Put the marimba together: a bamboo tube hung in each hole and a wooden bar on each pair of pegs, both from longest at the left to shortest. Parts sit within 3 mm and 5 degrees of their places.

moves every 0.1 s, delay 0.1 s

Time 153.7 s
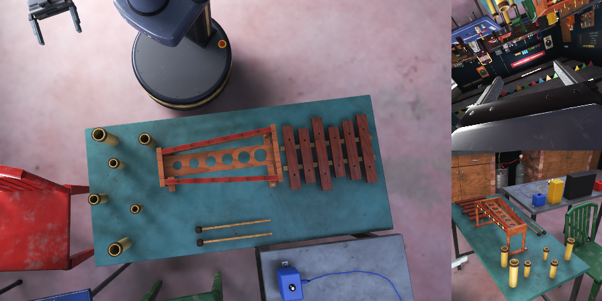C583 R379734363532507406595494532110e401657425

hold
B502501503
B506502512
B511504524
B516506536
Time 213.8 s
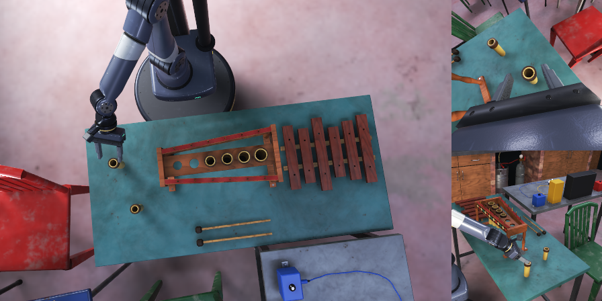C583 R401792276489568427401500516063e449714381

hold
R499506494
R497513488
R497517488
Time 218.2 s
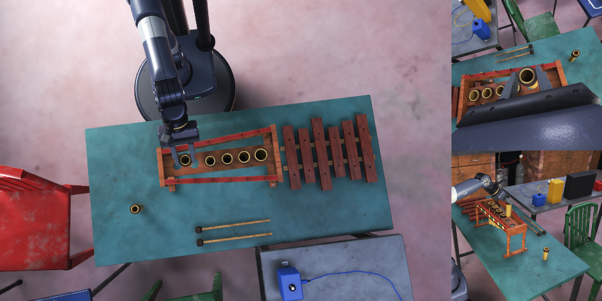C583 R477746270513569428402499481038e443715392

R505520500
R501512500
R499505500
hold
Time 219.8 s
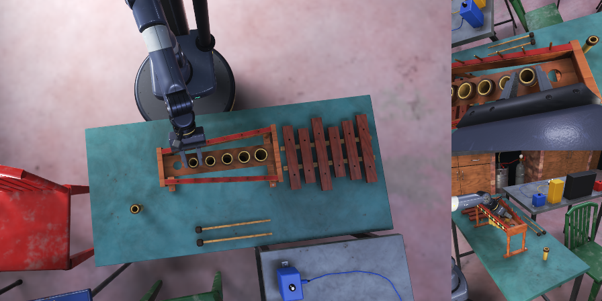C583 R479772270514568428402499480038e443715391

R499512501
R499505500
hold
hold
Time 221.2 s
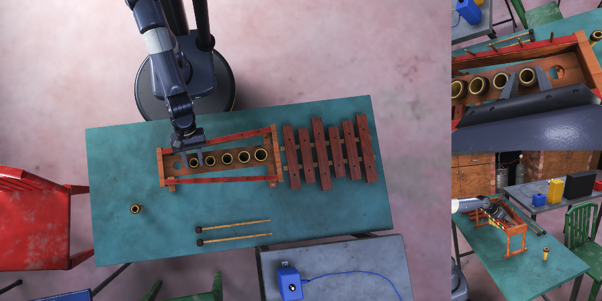C583 R479776270515567428402500480038e443715390

R500500500
hold
R500498500
R499493500501500501500
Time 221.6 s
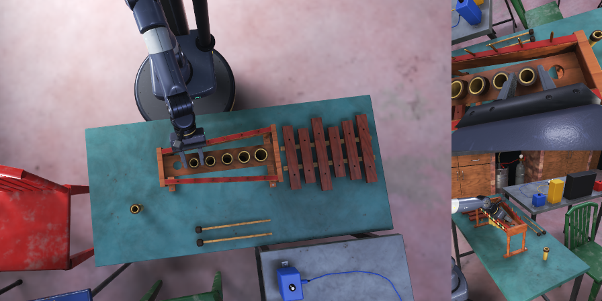C583 R479776271515567428402500480046e443715390

R499485500
R499476500
R500469500500500500504
R500471500
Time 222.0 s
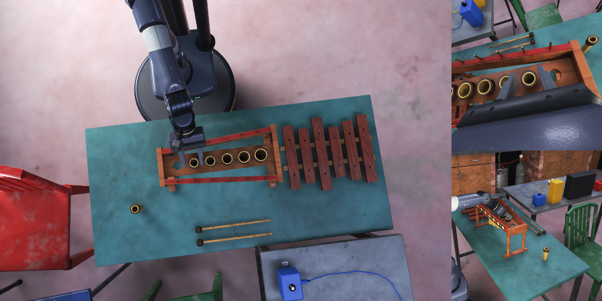C583 R479768271514568428402499480046e443715391

R499479499
R499489499
hold
hold
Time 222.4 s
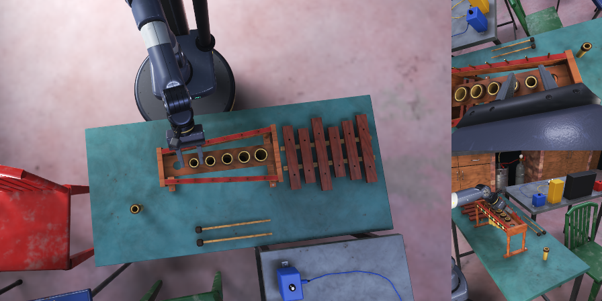C583 R479761270514568428402499480050e442715392

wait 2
B500501500
B499508500
B498520500
B496533500
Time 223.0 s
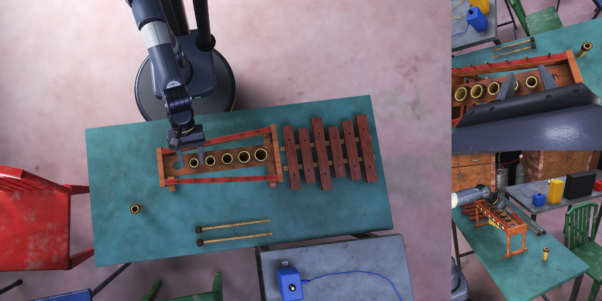C583 R480761271514568428402499480050e444715392

B495545500
B494552500
B493558500
B493562500
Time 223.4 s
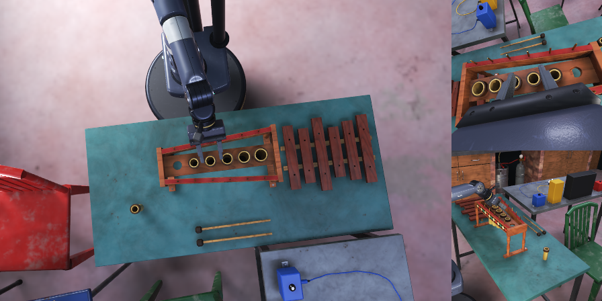C583 R497761275514568428402499480050e461715397

B493562499
B494557499
B494549500
B495540500
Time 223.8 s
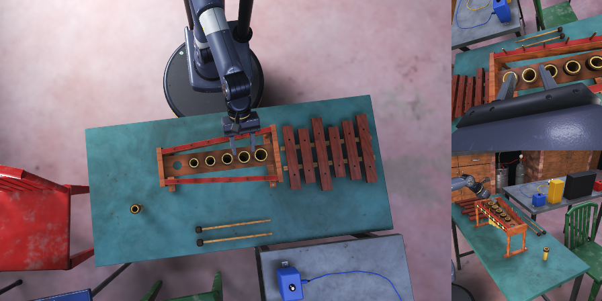C583 R523761282514568428402499480050e487715403

B497529500
B498516500
hold
hold
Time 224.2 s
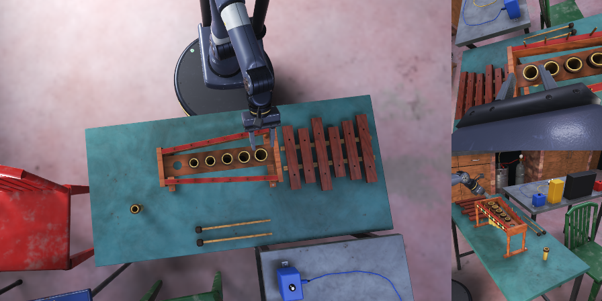C583 R536761285514568428402499480050e499715406

hold
hold
hold
hold
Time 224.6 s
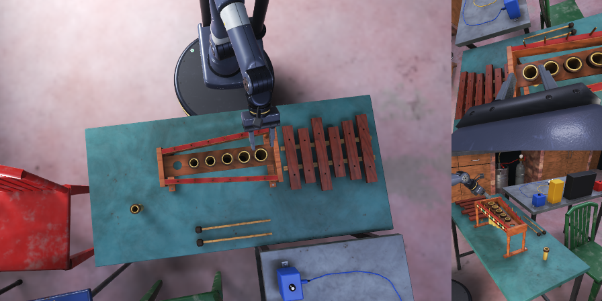C583 R536761285514568428402499480050e499715406

R493497496500500500504
R484494491500501500506
R472494484500502500500
R462495478499502499500
R456497474499503499500
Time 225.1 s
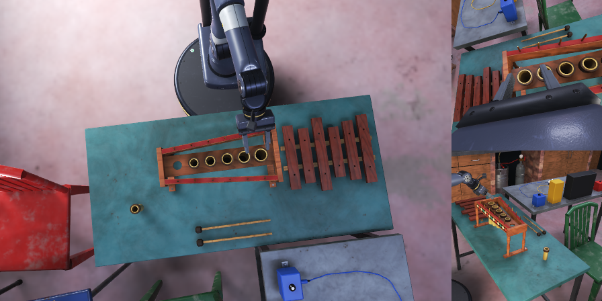C583 R529759281513568428402499482056e501715405

R454499473499503500500
R453499472499503500500
R454499473499503500503
R453500473499503500500
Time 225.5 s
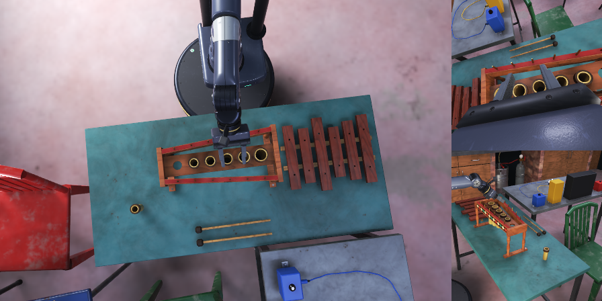C583 R510758269511567427401500485056e504714396

R453501474499503500500
R452502474498503500500
R453502476498503500500
R451504477499503500500
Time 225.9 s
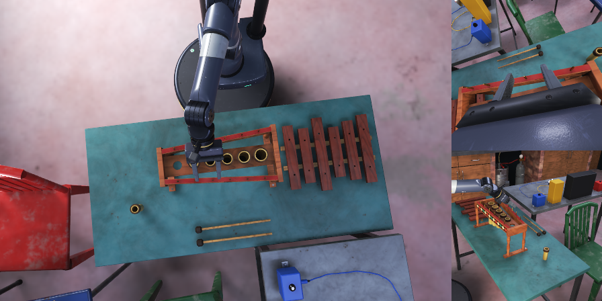C583 R489759257508566425401500489059e502714383

R451505479499503500500
R451507481499504500500
R451508482499504500500
R450509483498503500500
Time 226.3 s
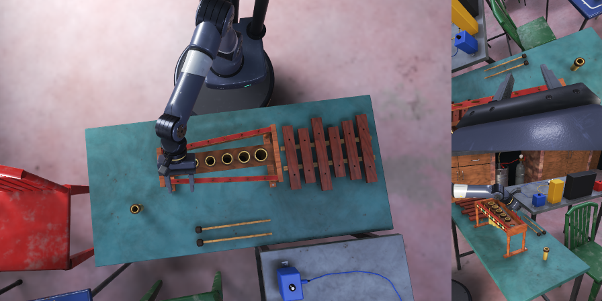C583 R468761247505565424400500493059e495717370

R450510485498503500500
R451512486499504500500
R452515487499504500500
R453521487499503500500
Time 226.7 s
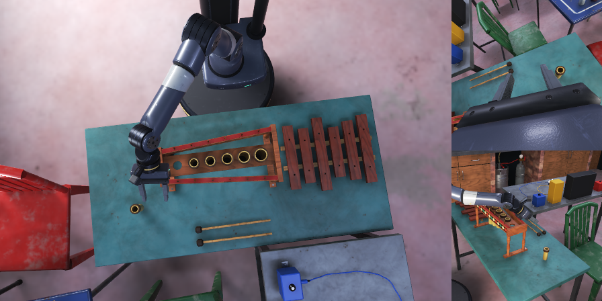C583 R444767239501564423400501499059e483724357

R457527488499503500500
R464535490
R471540493499502501500
R482540496
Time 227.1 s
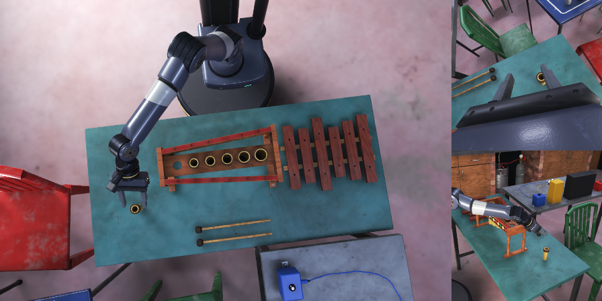C583 R428778234499563423400501502059e475730350

R490536498499501500500
R496525500
R499514501
R500506501
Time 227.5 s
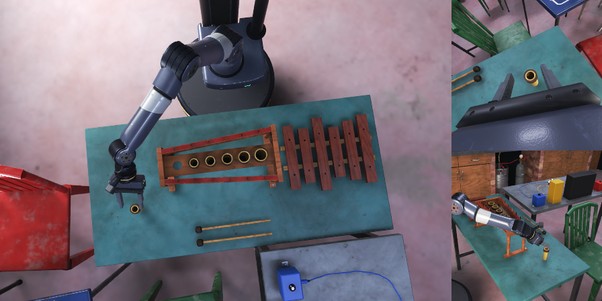C583 R422793233498563422400501503059e470735346

hold
R501500500
hold
hold
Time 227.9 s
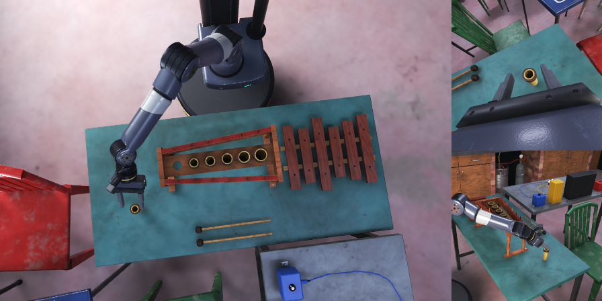C583 R422795233498563422400501503059e470735345

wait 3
R501499502
hold
R501499501
hold
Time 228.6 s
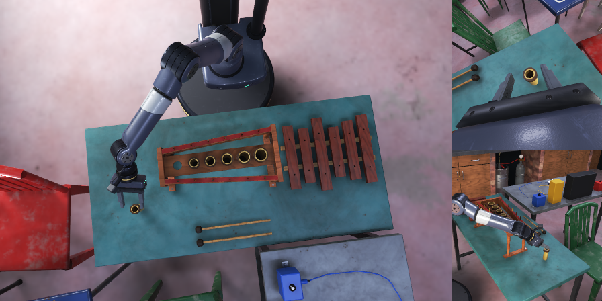C583 R422795233498563422400501503059e470735345

hold
R499505495
R499511489
R499516488
R499517492
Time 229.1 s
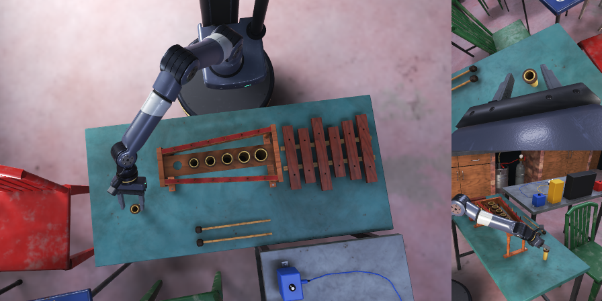C583 R422798231498563422400501503059e469737343

R499515496
R500512500
R500506501
hold
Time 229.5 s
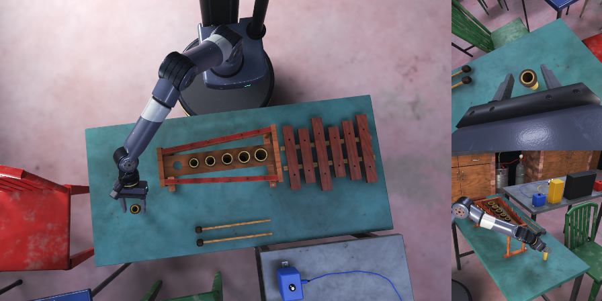C583 R422804228498563422400501503059e468740340

hold
R501499501500500500460
R501499501500500500460
R501499501500500500460
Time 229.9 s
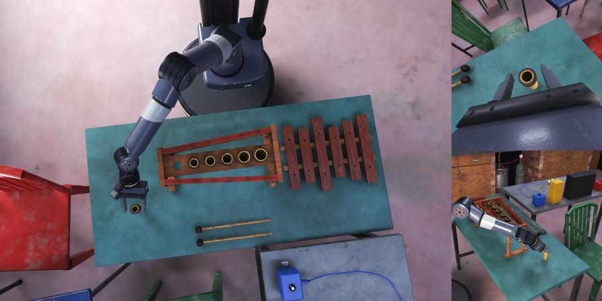C583 R422805228498563422400501503058e468740340

R500499501500500500460
R500499501500500500460
hold
hold
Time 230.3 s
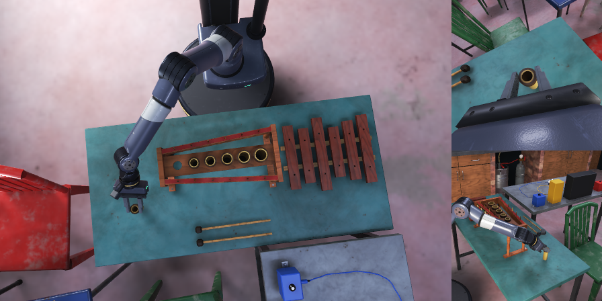C583 R422805228498563422400501503035e468740340

hold
R500491500
R500480500
R501466501
R502456503
R505450505
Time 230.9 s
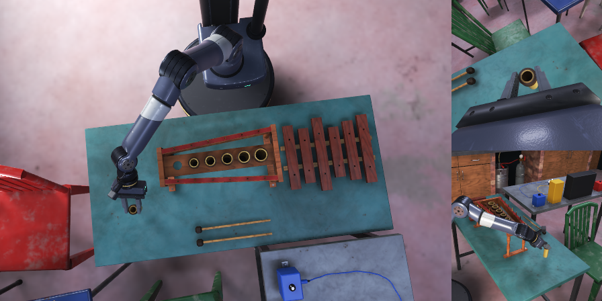C583 R422797228498563422400501503035e469738342

R507449507
R511448510499499500500
R515452513499498500500
R520455518500497500500
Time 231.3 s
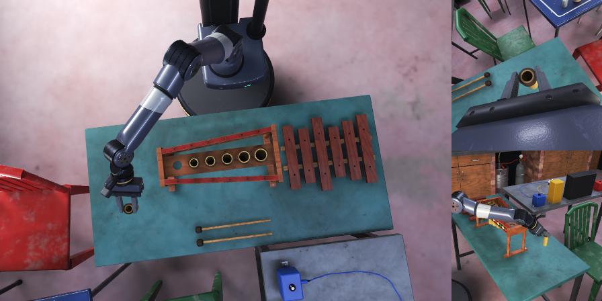C583 R425775231498562422400501503035e473732347

R525458523500497500500
R529464527500497500500
R533468530500497500500
R535474532500496500500
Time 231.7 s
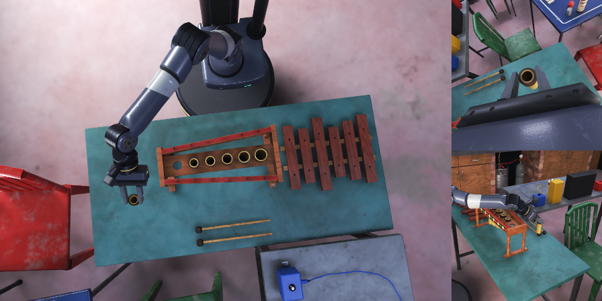C583 R437755242502562422400501498035e483722361

R536480533500496500500
R537487534500496499500
R539494535500496499500
R535503532500496500500
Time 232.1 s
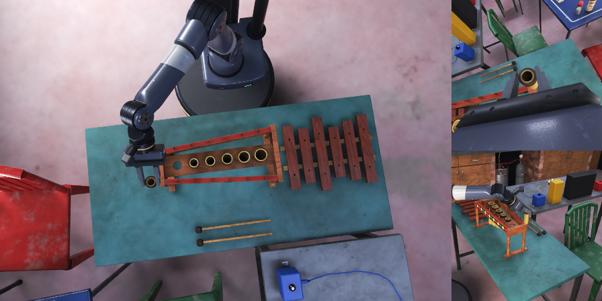C583 R451748255506561421400501493035e492717373

R530509528500496500500
R520514519
R510517509
R504515503
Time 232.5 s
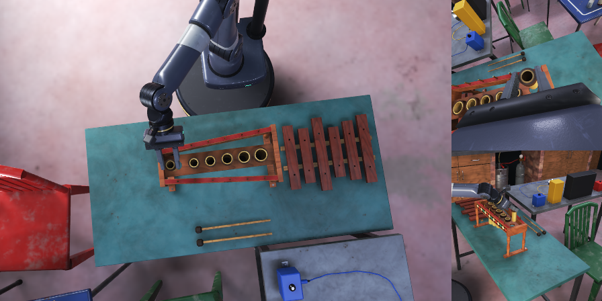C583 R463751267509561421401501489035e500714386

R501508501
R500504501
hold
R499500500
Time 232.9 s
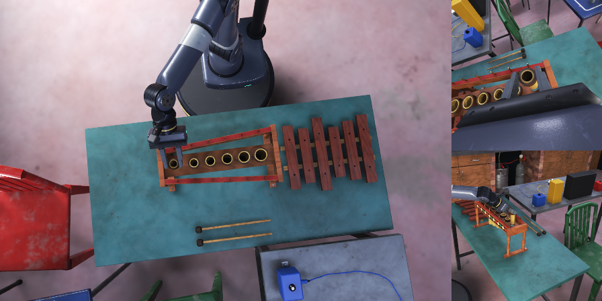C583 R465756268510561422401501489035e501714387

R499500500
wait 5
R500500500
hold
hold
R500503500
